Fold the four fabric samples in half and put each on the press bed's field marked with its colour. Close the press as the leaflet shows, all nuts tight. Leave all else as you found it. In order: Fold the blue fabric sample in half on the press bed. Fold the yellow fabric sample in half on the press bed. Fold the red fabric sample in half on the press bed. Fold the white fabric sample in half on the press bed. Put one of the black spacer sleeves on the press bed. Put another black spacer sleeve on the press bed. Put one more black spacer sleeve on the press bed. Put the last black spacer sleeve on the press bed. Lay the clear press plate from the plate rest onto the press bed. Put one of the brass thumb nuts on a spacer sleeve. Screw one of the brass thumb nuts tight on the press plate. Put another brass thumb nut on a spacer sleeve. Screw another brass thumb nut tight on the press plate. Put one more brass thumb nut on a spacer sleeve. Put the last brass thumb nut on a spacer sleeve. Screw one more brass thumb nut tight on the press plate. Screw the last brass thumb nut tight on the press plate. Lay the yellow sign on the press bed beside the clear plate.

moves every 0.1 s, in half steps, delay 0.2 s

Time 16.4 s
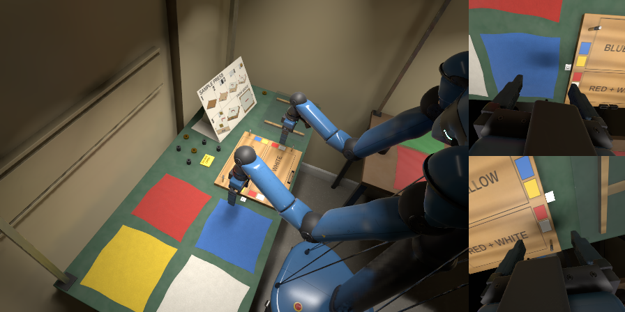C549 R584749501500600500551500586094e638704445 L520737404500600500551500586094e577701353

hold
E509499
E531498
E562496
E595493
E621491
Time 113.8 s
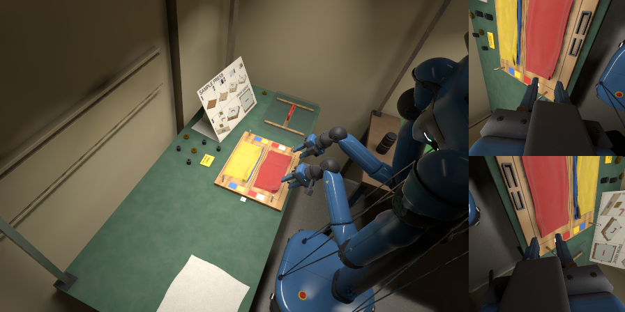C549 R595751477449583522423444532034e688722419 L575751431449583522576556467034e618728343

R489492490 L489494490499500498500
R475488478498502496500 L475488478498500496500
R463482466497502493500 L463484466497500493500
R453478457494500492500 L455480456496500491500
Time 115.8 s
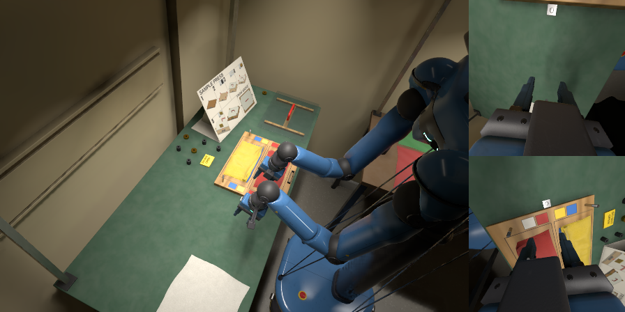C549 R543746427475596511414473543048e628722432 L522746382476596511587527458048e600726347

R489500490 L488498488
hold
hold
R502498499
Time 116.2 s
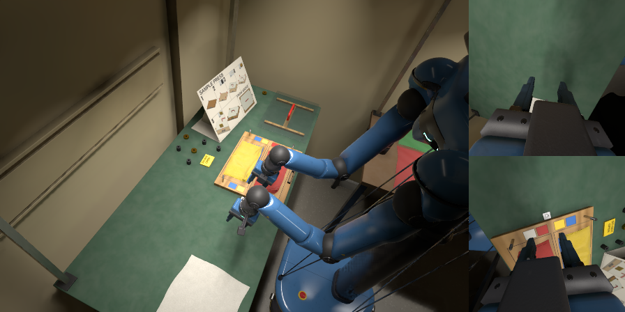C549 R539746423477597510413475543048e625720431 L517746378478597510587524456048e597725347

hold
L500500500 B500504500
B500511500
B500519500
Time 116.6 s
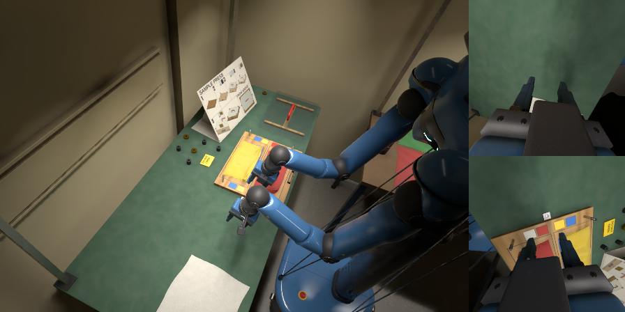C549 R539746422477597509413475543048e625720430 L517746377478597510587524456048e597725346

B500526500
R498500494 B500533500
B500540500
B499545500
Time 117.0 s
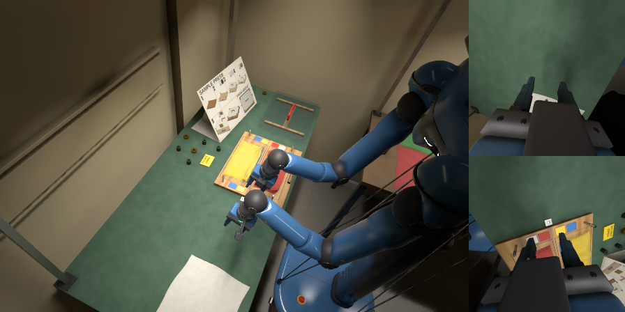C549 R535746412477597509413475543048e621720420 L513746367478597510587524456048e593725336

B499549500
B500552500
B500555499
B499557499
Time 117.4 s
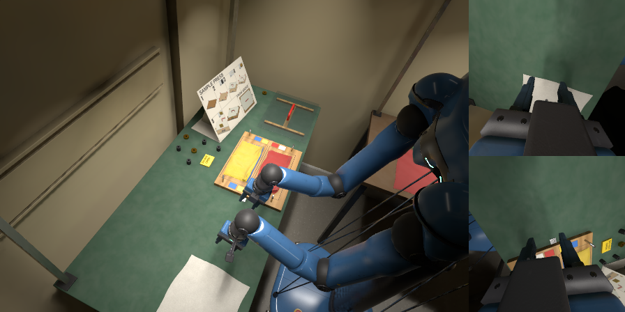C549 R528746395477597510413475543048e612720400 L506746350478597510587524456048e584725316

B499558500
B500557500
B500555500
B499552500
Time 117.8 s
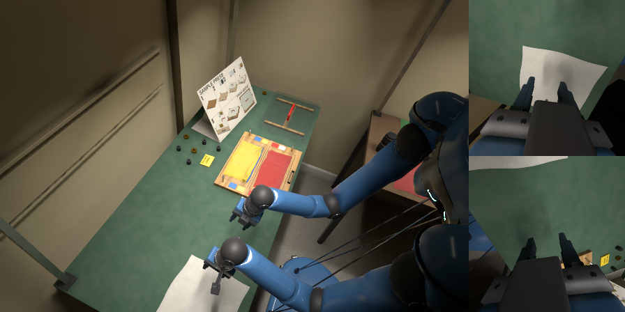C549 R518746372477597510413475543048e602720377 L496746327478597510587524456048e574725293

B499549500
B500544500
B500538500
B500533500
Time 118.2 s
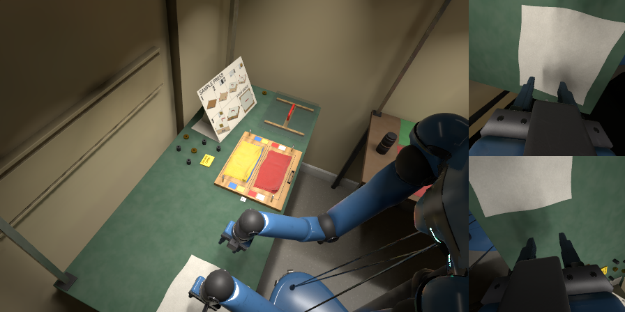C549 R509746350477597510413475543048e594720357 L487746306478597510587524456048e566725273

B500526500
B500518500
B500511500
hold
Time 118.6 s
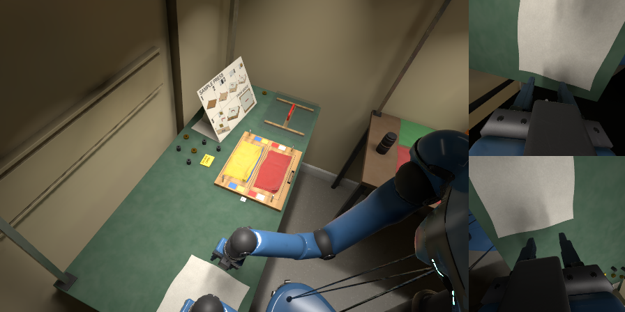C549 R503746338477597510413475543048e589720346 L481747293478597510587524456048e561725262

hold
R502508504498500496500 L502508504498500496500 B500500500
R503520501496500491500 L501520502496500491500
R501534497494500485500 L499534498494500485500
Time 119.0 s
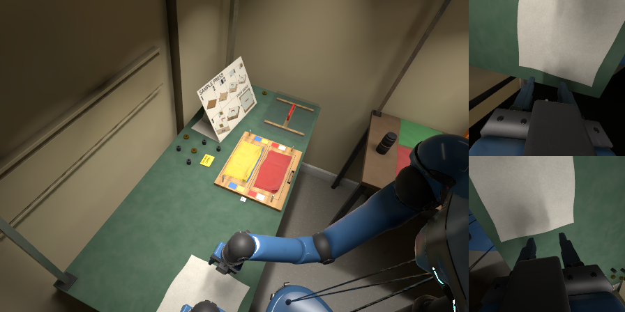C549 R503747337478597509413476544048e588720345 L481747292479597510587523456048e560725261

R498544496491500480500 L498544496492500482500
R499548498490500478500 L500546500489500481500
R503546501491500480500 L503542501489500481500
R503534501494500485500 L503532501494500485500
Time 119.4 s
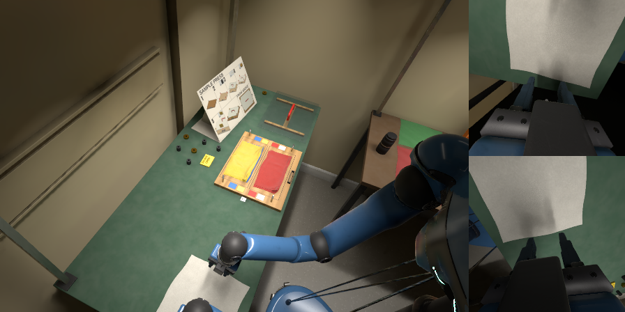C549 R503756336492600504411491545048e584718345 L481756291492600503589509455048e556724263

R502520499496500491500 L502520499496500491500
hold
R500500500
hold
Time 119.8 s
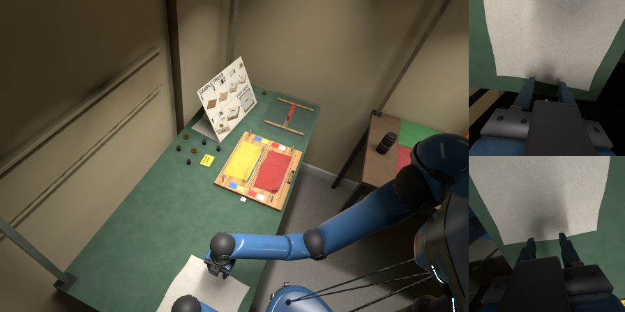C549 R503761336500600500411500545048e581717346 L481761292500600500589500455048e553723264

hold
R501522502 L499522503
R501544502 L499544503
R501550502 L499552503
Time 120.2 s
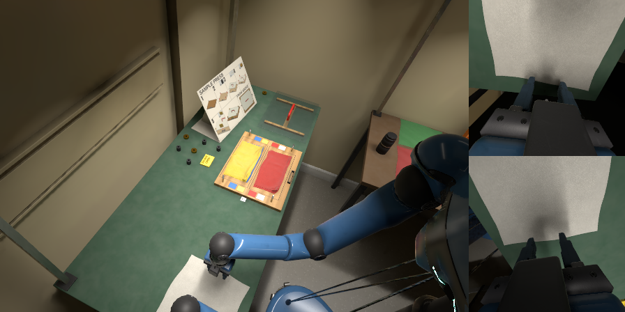C549 R503762336500600500411500545048e581717346 L481762292500600500589500455048e553723264

R499544503498500501500 L498546501
R501526502 L500528500
hold
R500500500
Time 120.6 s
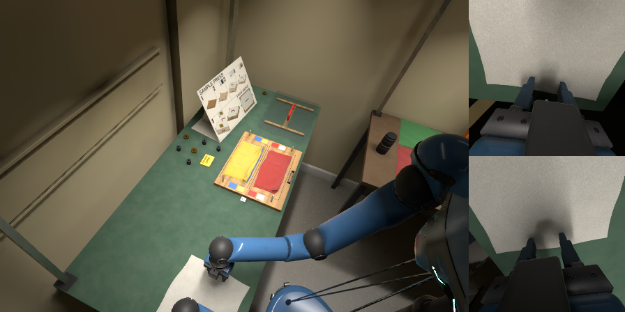C549 R503772337500600499411500545048e583717347 L480773292500600500589500455048e555723263

hold
hold
R500500500 L500502500
R500502500 L500506500
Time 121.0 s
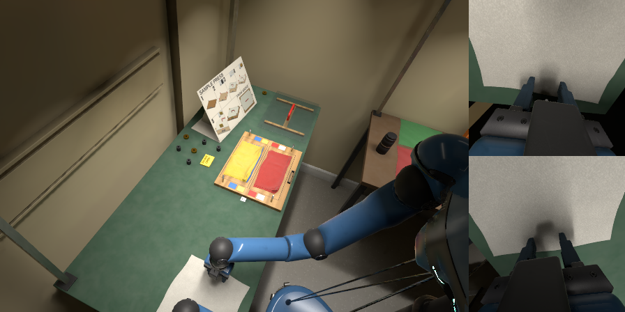C549 R503773337500600499411500545048e583717347 L481773292500600500589500455048e555723263

R500504500 L500506500
L500508500
R500504500
hold
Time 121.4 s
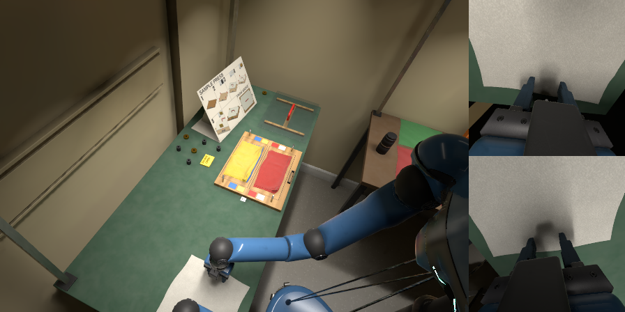C549 R503773337500600499411500545048e582717347 L481773292500600500589500455048e555723263

hold
R500504500500500500490 L500508500502500499490
R500504500500500500490 L500508500502500499490
R500504500500500500490 L500506500500500500490
R500504500500500500490
R500506500500500500490 L500508500
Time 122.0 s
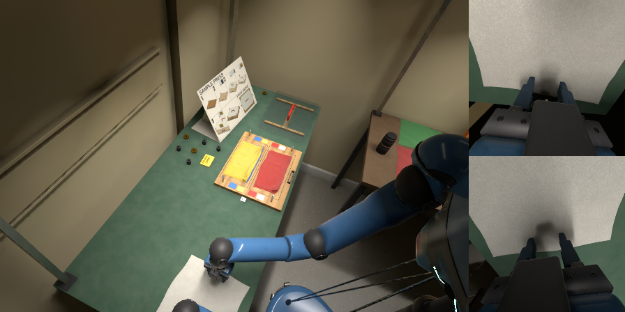C549 R503773337500600500411500545039e583717346 L481773292500600500589500455048e555723263

R498504501500500500490
R498504501500500500490
R498506501500500500490 L500506500502500499490
R498506501500500500490 L500506500501500497490
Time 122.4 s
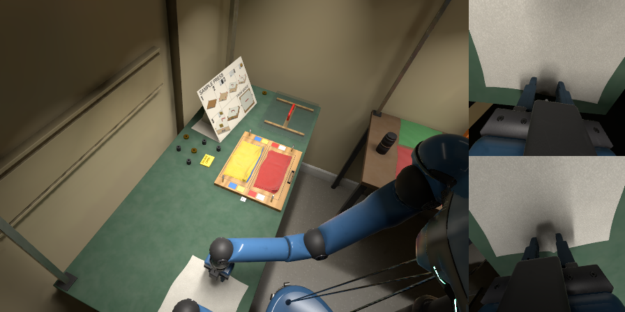C549 R504773337500600500411500545030e582717346 L481773292499600500589500455040e555723263

R498504501500500500490 L500508500499500498490
L500508500500500500500
R500506500500500500490 L502508499500500500490
R500504500500500500490 L500508500500500500490
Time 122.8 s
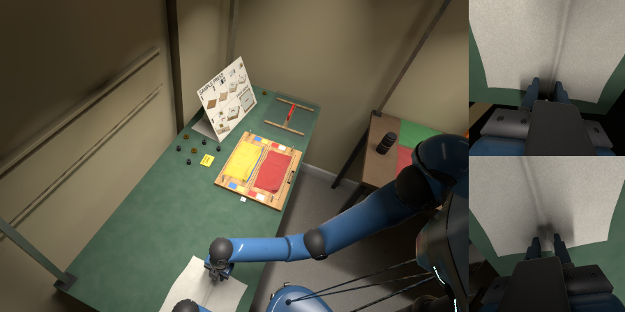C549 R503773337500600500411500545020e582717346 L480773292500600500589500455031e555723263

R500504500500500500490 L500508500499500498490
R498506501500500500490 L500506500501500497490
R498506501500500500494 L500506500502500499493
R498506501500500500494 L500508500500500500493
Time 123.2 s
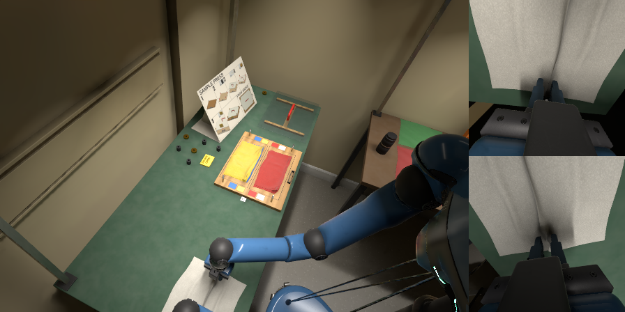C549 R504773337500600500411500545012e582717346 L481773292500600500589500455014e554723263

R498504501500500500494 L502508499
hold
hold
hold
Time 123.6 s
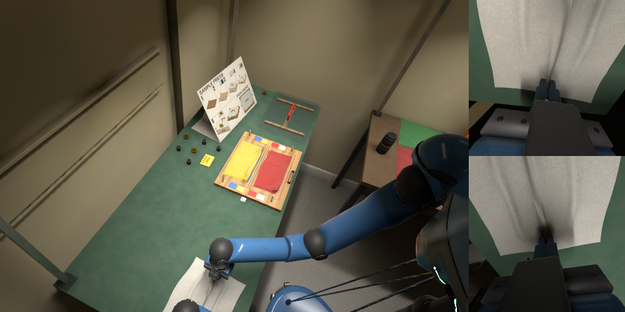C549 R503773337500600500411500545003e582717346 L480772292499600501589501455006e555723263

R500506500
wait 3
R500504500
hold
L504506498
R500506500
L502508499
hold
R500504500
hold
hold
R500506500
hold
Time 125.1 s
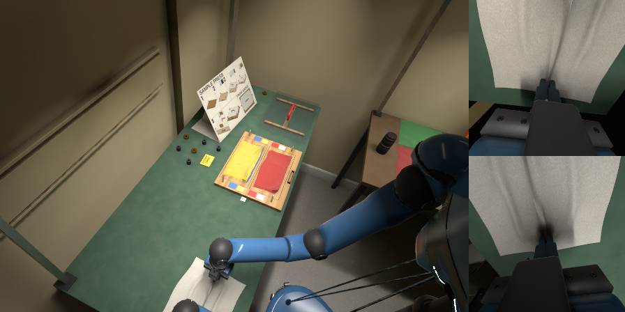C549 R503773337500600500411500545003e582717346 L480772292499600501589501455006e555723263

hold
R500504500
hold
hold
R500506500
hold
hold
hold
R500504500
hold
hold
R500506500
hold
hold
hold
R500504500
hold
hold
R500506500
hold
hold
hold
R500504500
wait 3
R500494500 L504498498
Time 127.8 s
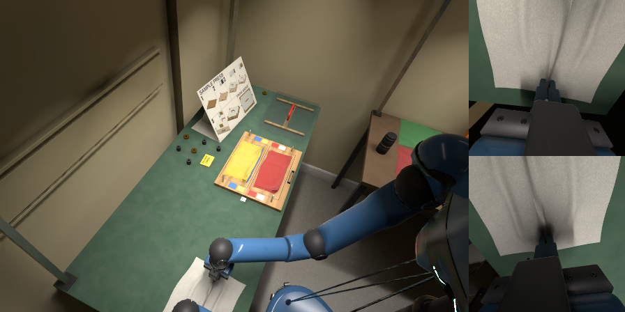C549 R503773337500600500411500545003e582717346 L480772292499600501589501455006e555723263

R500480500501500502500 L504486498
R498464501 L500468500501500502495
R500452500502502504500 L500452500502500504500
R500444500503502507500 L502446499502500506500
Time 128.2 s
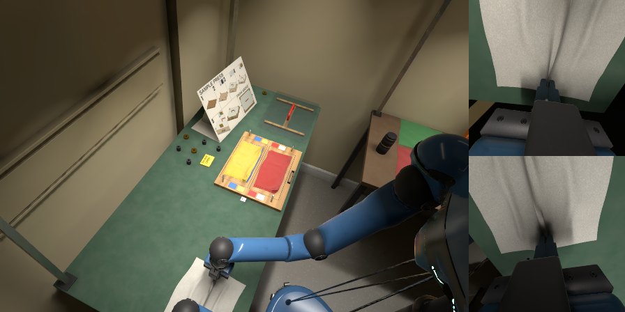C549 R503767337499600500411499545003e583717346 L480768292499600501589502455004e555723263

R500440500504500509500 L502442499504500509500
R500440500508500514500 L502442499506500515500
R500442500511500519500 L502442499508500518500
R503442501511500521500 L500440500511500521500
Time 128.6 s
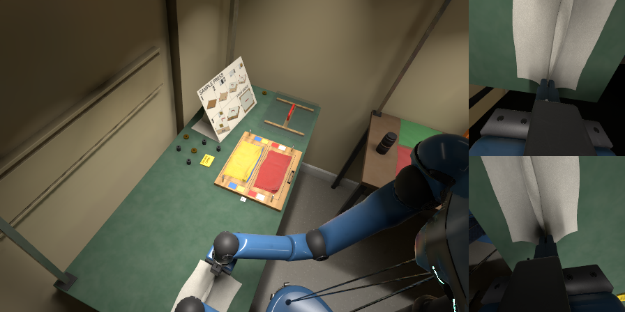C549 R503756337491600504411490545003e584718346 L481756292492600504589509455003e556724262

R503440501512500523500 L500440500512500523500
R499442509511498521500 L499442507510498522500
R496444517511498519500 L498444516509498520500
R497450529510498518500 L501450528508498518500
